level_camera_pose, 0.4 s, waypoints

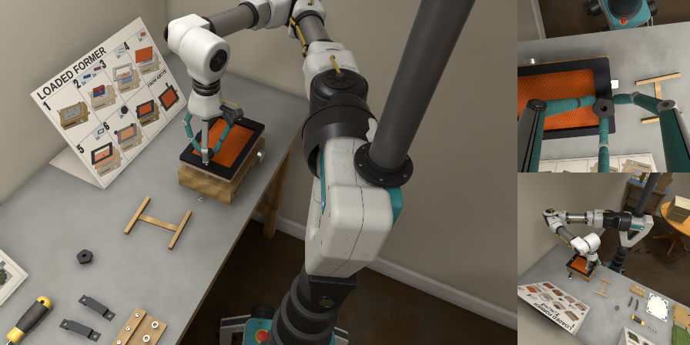R -61 778 732, 0 100 0, -87 0 -49, 30, tips 0 -21 199, 19 10 199, -18 11 199. Base. Camera 930, 7 75 66, 100 -9 0
R485695433500600500413500451030t500500500i500500500m500500500 B500500500

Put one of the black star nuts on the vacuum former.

R485696433500600499413499451015t500510498i486492496m513492495
